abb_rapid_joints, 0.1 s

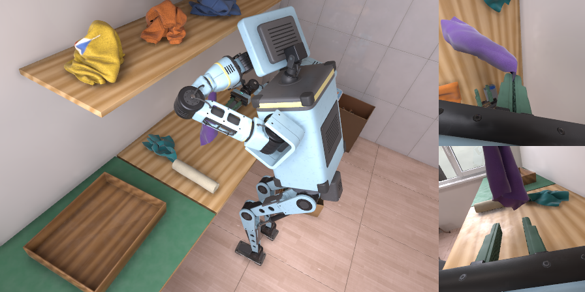R joints 33 36 -15 118 -75 62 118, 410 -107 160, 10 98 -18, 99 -10 0, 34. L joints 136 28 -73 131 83 -99 170, 411 60 385, 58 -13 -80, 74 -32 59, 2. Torso joints 398. Base. Camera -139 1115 1149, 31 -65 -69, -85 -51 10
T_ROB_R: MoveAbsJ [32.7,35.6,-15.0,118.0,-75.4,61.6,118.1], vmax, fine, tool0;
T_ROB_R: g_MoveTo 33.6;
T_ROB_L: MoveAbsJ [136.4,28.2,-73.4,130.6,82.8,-98.6,170.2], vmax, fine, tool0;
T_ROB_L: g_MoveTo 1.8;
Set_torso [398.3];
Set_base [0.0,0.0,0.0];

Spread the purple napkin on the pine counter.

T_ROB_R: MoveAbsJ [32.7,35.5,-15.1,118.1,-75.5,61.5,118.2], vmax, fine, tool0;
T_ROB_L: MoveAbsJ [136.2,28.5,-73.2,130.7,82.7,-98.3,170.8], vmax, fine, tool0;
T_ROB_L: g_MoveTo 1.0;
Set_base [-0.2,-0.1,0.0];
